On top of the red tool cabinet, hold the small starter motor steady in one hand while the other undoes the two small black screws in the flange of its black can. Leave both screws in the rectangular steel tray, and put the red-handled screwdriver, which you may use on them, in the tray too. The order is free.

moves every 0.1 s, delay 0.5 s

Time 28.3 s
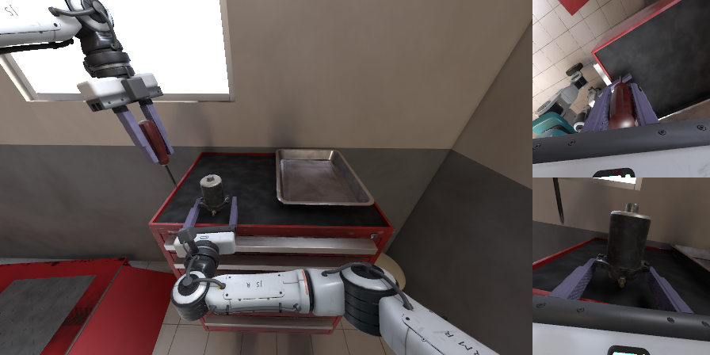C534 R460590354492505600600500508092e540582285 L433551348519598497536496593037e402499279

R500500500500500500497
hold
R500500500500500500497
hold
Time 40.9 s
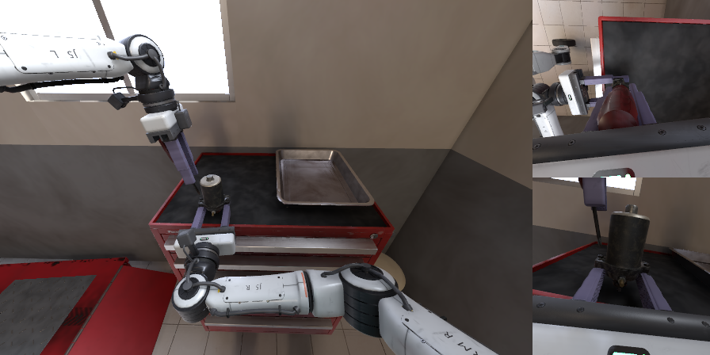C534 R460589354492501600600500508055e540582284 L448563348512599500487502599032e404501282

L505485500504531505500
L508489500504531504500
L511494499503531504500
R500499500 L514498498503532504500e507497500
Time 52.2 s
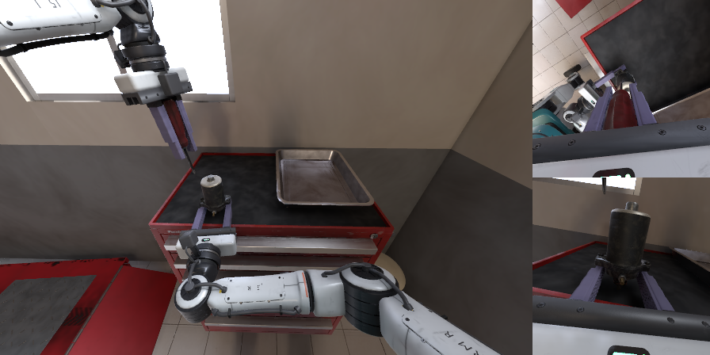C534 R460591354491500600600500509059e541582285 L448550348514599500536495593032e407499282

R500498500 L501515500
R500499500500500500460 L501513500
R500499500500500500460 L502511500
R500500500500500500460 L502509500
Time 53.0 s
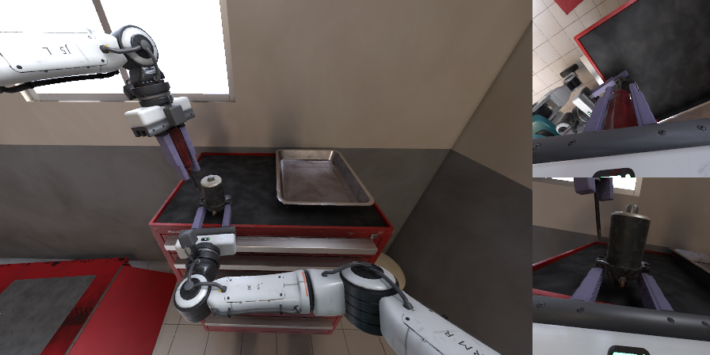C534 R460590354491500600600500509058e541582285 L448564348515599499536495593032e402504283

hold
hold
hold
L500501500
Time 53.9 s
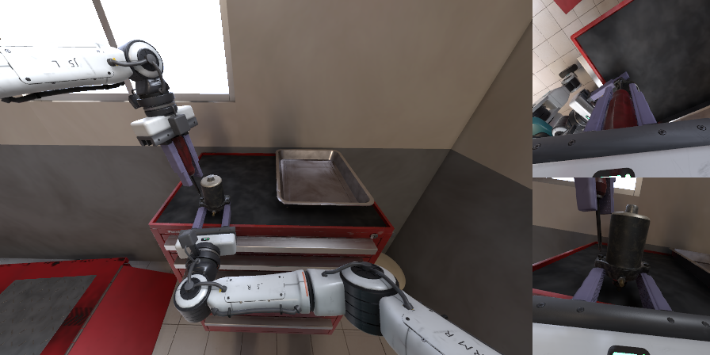C534 R460590354491500600600500509055e541582285 L449568348515599499536495593032e402505283

L500503500
L501504500
L501504500
hold
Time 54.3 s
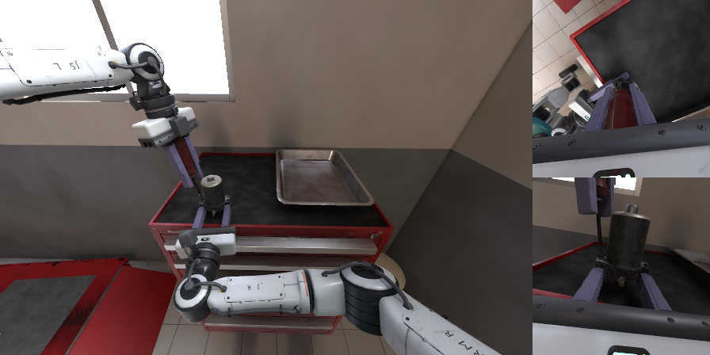C534 R460590354491500600600500509055e541582285 L449569348515599499536495593032e401506283

L500504500
hold
hold
R500499500500500502500 L501506500
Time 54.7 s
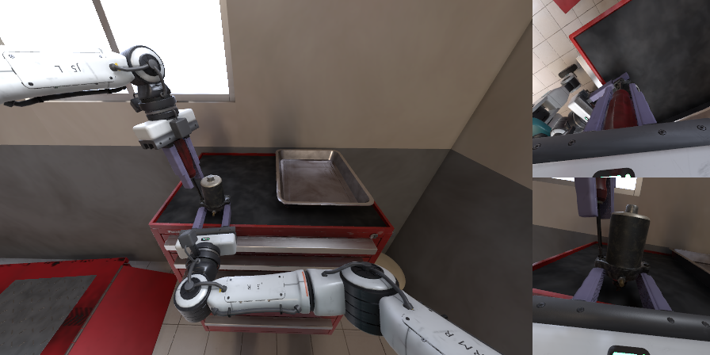C534 R460590354491500600600499509055e541582285 L449570348515599500536495593032e401506284

R500497500500500503500 L501508500
R499496500500500504500 L501510500
R499495500501500505500 L501512500
R498493500501500505500 L501514500
R498492500501500505500 L501516500
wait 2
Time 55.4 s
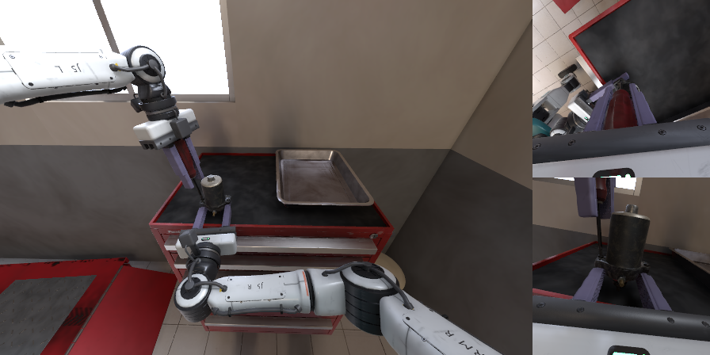C534 R460590354491501600600500509055e541582285 L449570348515599500536495593032e401506284

R497491500502500505500 L500518499
R497490500503500506500 L501520499
R497489500 L501522499
R497488500503499506500 L501523500
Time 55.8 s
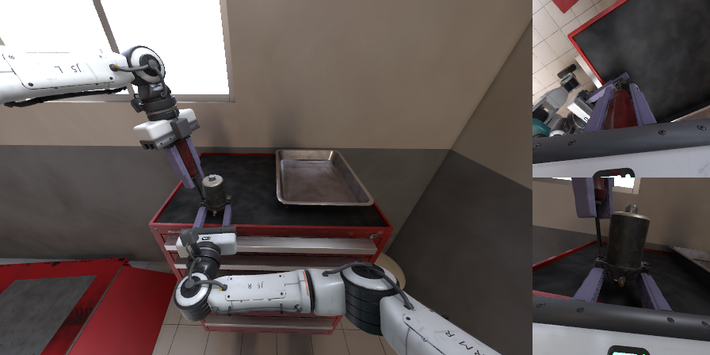C534 R460590354492502600600502508055e541582285 L449570348516599500536494593032e401506284

R496487500504499507500 L501525500
R496486500 L501526500
hold
L502526500
hold
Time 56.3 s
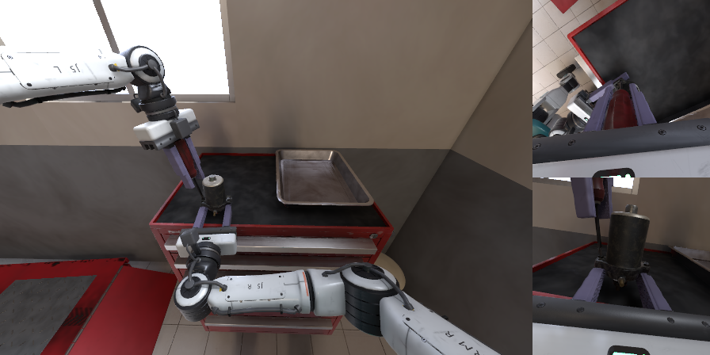C534 R460590354492501600600502508055e541582285 L450570349516599501537493593032e401506284

hold
hold
L502527500
hold
R496486500503500507500 L502528500
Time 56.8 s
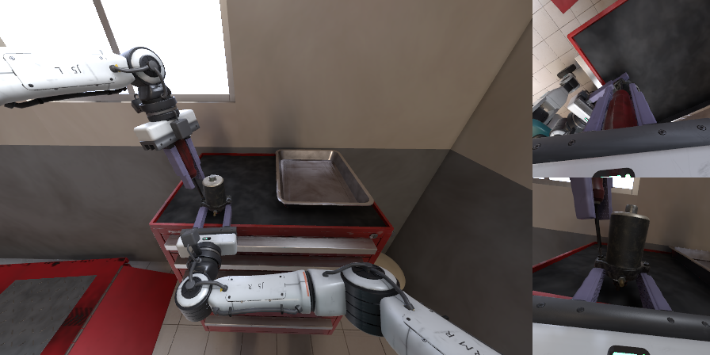C534 R461590355492501600600502508055e541582285 L450570349516599500537494593032e401506284

L502528500498498501500
R496485500504500507500 L502528500498496501500
L502528499498495501500
L502528500498494501500
L502528500498494500500
R497485500503502507500 L501528500498494500500
L501528500498493500500
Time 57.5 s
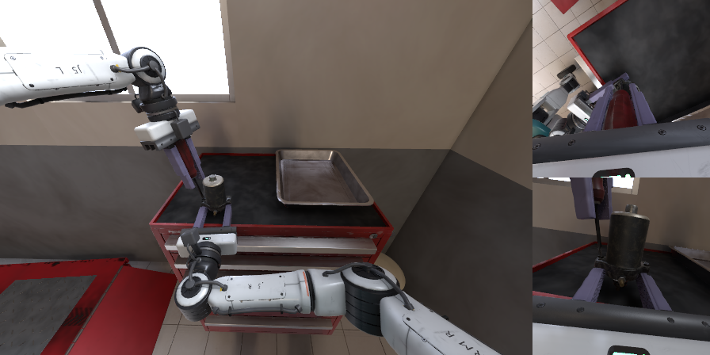C534 R461590355492501600600502508055e541582285 L450570349515599500536494593032e401506284

L502528500498492501500
L502527500498492501500
R497485500 L502527500497492501500
L501527500497492500500
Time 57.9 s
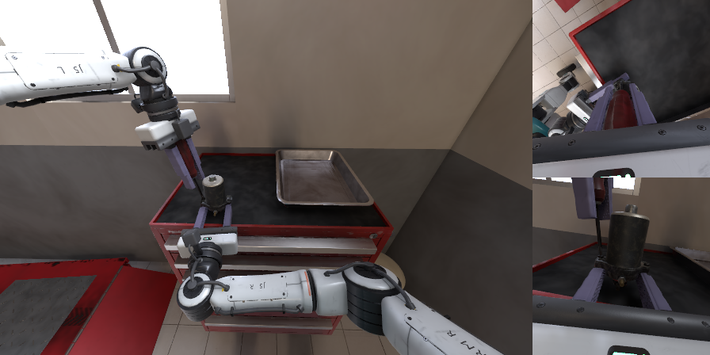C534 R460590355490501600599502510055e542582286 L450570349515599501533494594032e401506284

L501527500498492500500
L501527500498492500500
L501527500498492501500e500504502
L501527500498492501500e500504502
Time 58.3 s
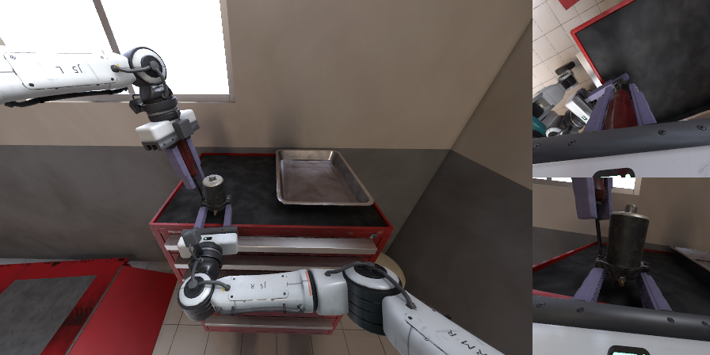C534 R460590354490501599599502510055e542582286 L450570348515599501529495596032e402506284

R497485500503503507500 L501527500498492501500e499506503
Le499507503
hold
hold
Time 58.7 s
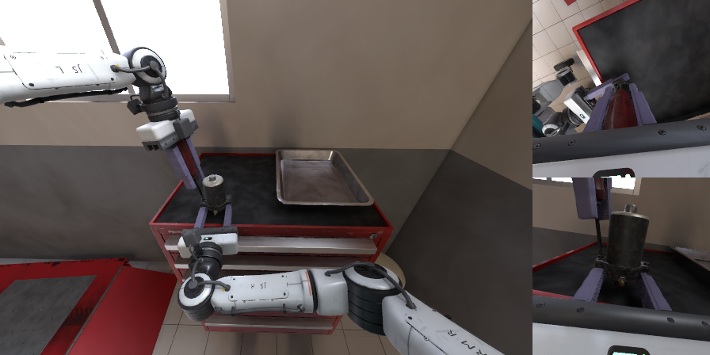C534 R460590355490501599599502510055e542582286 L450570348515599500524496597032e402505284

hold
L501528500
hold
hold
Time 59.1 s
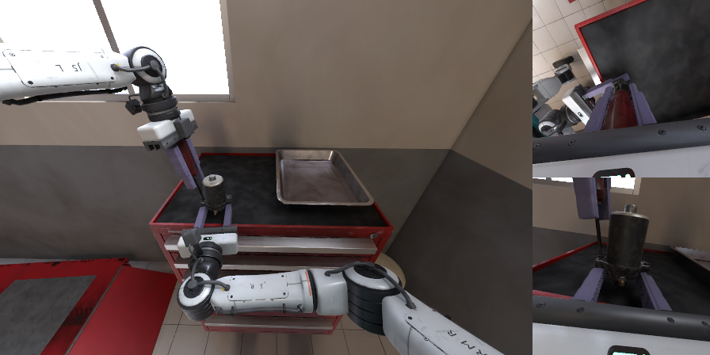C534 R460590355490501600599502510055e542582286 L450570348515599501520496598032e402505283

hold
L501528500498494501500
L501528500498492501500
L501528500498492500500
L501528500497492500500
L501528500497492501500
L501528500498492501500
R496484500504503507500 L501528500498492501500
L501528500498492501500
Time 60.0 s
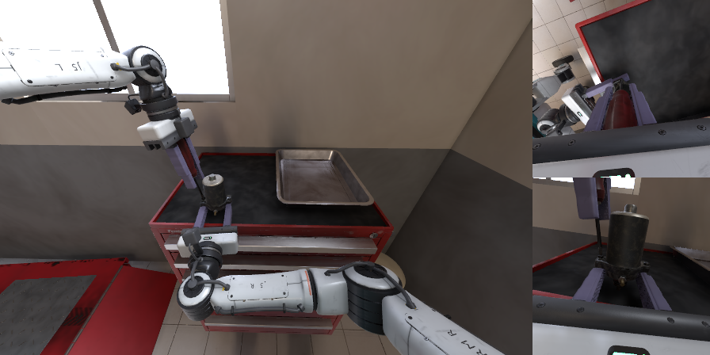C534 R460590355490501600600502510055e542582286 L450570348515599501517497598032e402505283

L501528500497492501500
L501528500497492501500
L501528500498492501500
L501528500498492501500
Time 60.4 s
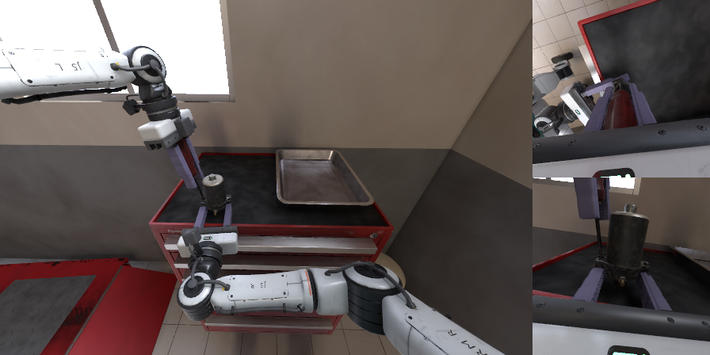C534 R460590355490501600600502510055e542582286 L450570348516599501512497599032e402504283

hold
hold
R496484500
hold
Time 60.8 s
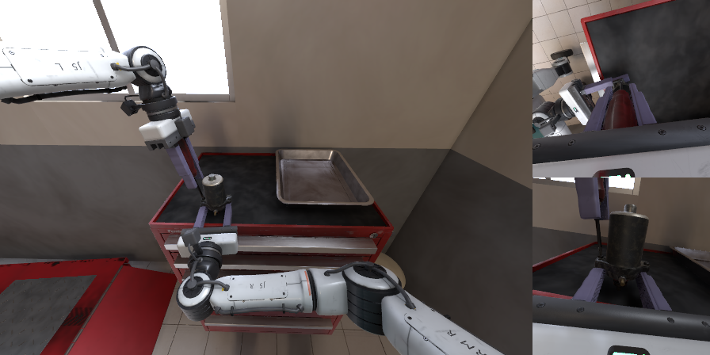C534 R461590355491501600600502509055e542582286 L450570348515599500507499600032e402504283

hold
R496483500
R496482500
R496481500
hold
R497480499504504508500
R497480499504506508500
R497480498504507507500
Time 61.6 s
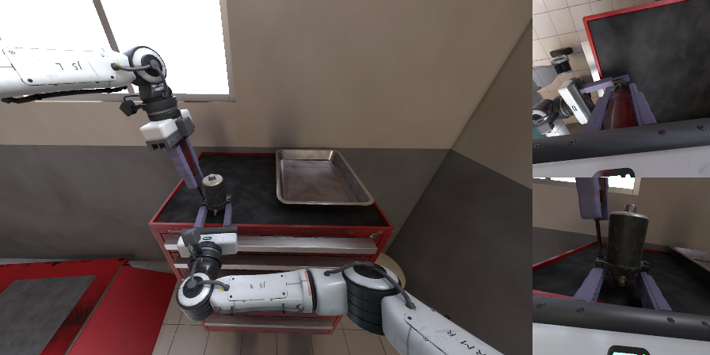C534 R461590355491501600600502509055e542582286 L450570348515599500505499600032e402504283

R497480498504506507500
R497480498505505508500
R496480498505505508500
hold
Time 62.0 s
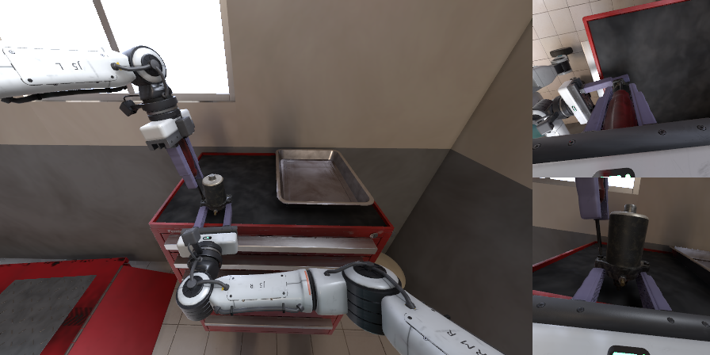C534 R461590354492501600600502508055e541582285 L450570348515599500505499600032e402504283

R496480499504503507500
hold
hold
hold
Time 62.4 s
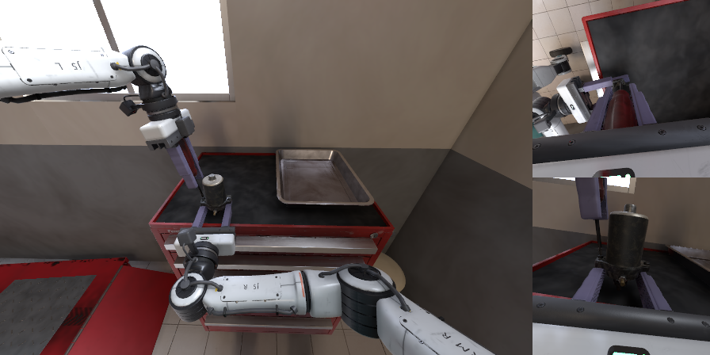C534 R461590354496501600600503504055e538583284 L450570349516599501505499600032e402504283

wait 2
R496483499504500506500 L500524499
R495486500504498505500 L500521499
R495489501503496504500 L499516499
R495493502502493502500 L499511499
R495496502501492500500 L499507499
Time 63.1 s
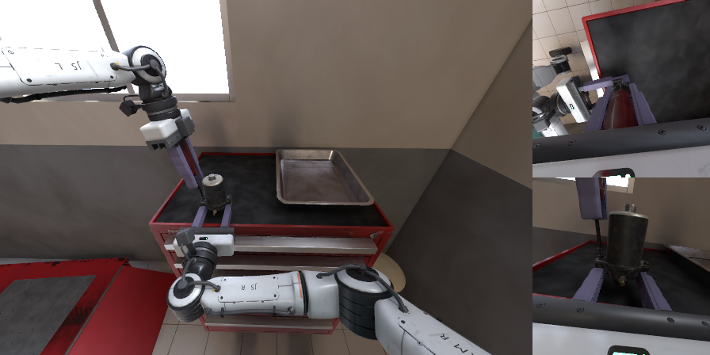C534 R461590354497502600600502503055e538582284 L450570349515599501505499600032e402504283

R496499502500491500500 L499504499
R497500501500493500500
hold
L500503500
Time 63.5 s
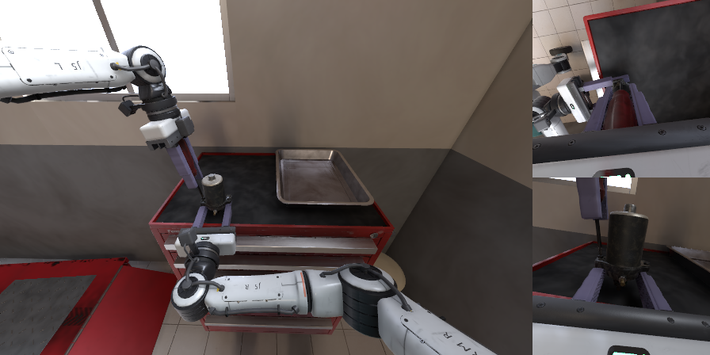C534 R460590354492501600600502508055e542582285 L450570348515599500501499600032e402504283

hold
hold
R499499500501497501500 L500503499501502500500
R498499500501494501500 L501503497502503500500
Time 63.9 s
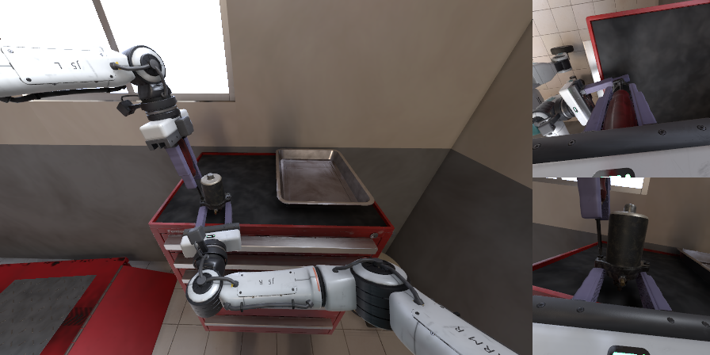C534 R459590355483502598598500517055e546581287 L449570348515599500500500600032e402504283

R497499500501491501500 L501503496503505500500
R497499500501489501500 L501503496503506500500
R497499500501489500500 L501503496502506500500
R498499499501491501500 L501504497502505501500
R499497500 L502506498
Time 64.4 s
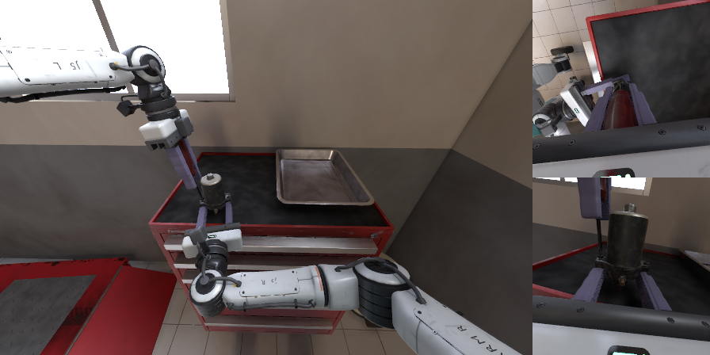C534 R459590355479501598598500521055e548581287 L449570347515599501502499600032e402504282

R499494500500498503500e502496502 L501510500
R498492500500499505500e500496502 L501514501
R498489500501499506500e500498501 L502517500
R497487500501499506500 L502521500
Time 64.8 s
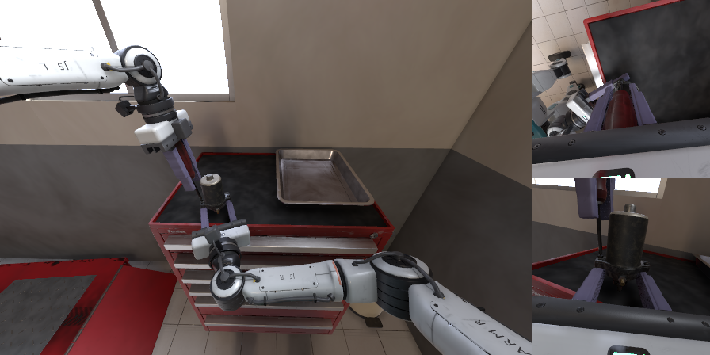C534 R458589354465500594594500535055e557579289 L449570346514599504510495599032e399503280

R497485500501499507500 L502524500
R497483499 L502525500499501500500
R496482499502498507500 L502527500
R496482500 L502527501499499500500
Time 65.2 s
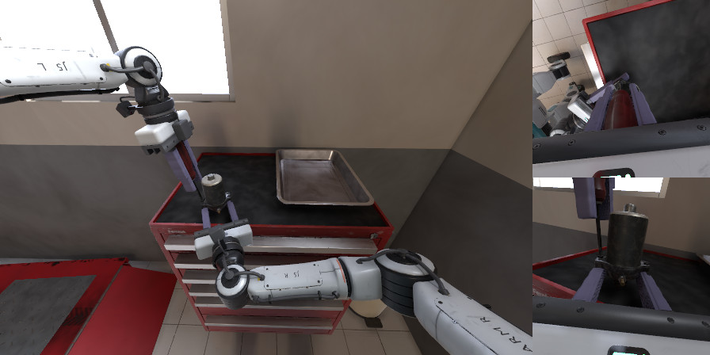C534 R459590355464500593593501536055e557579290 L450570346514599504510494599032e399503280

L502527500499498500500
L502527501498497501500
L502527501498497501500
L501527501499496500500
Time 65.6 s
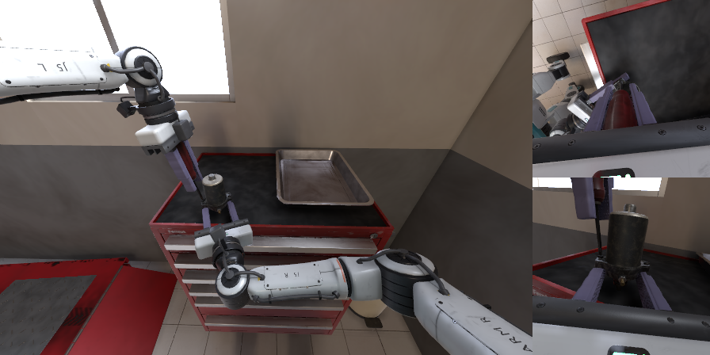C534 R459590355465501594594502535055e557579290 L450570346515599505510494599032e399503281

L501527500499496500500
L501527501499495500500
L502527501498495501500
L501527501499495500500
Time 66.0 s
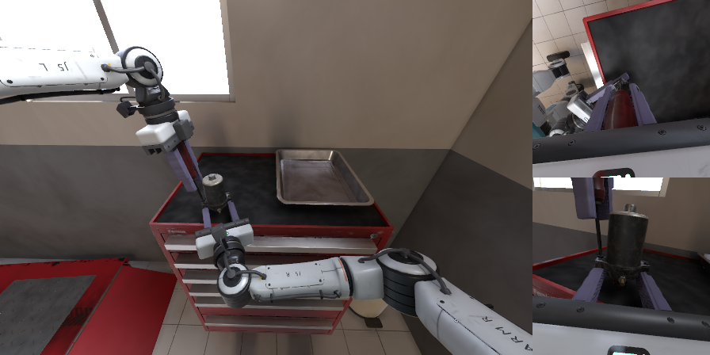C534 R459590355463501593593502537055e558578290 L450570346514599504508495600032e400503281

hold
L501527501499496500500
hold
hold
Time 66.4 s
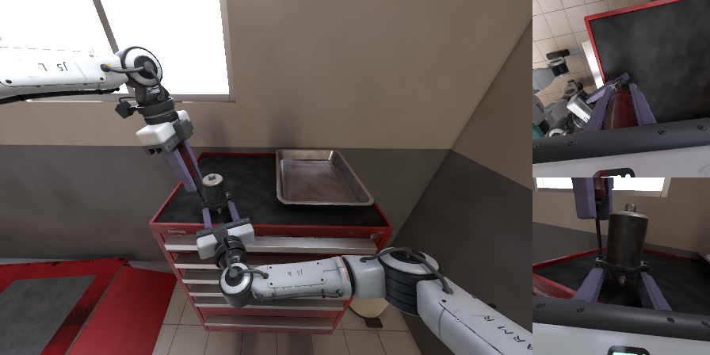C534 R459590355462501592592502538055e559578290 L450570346515599504506495600032e399503281

R496484500 L501529501
R496486500e492507498 L501531501e501509503
R496487500e492508499 L501532501e501510504
R500502502500500500500e500500500 L500501502500500500500e500500500
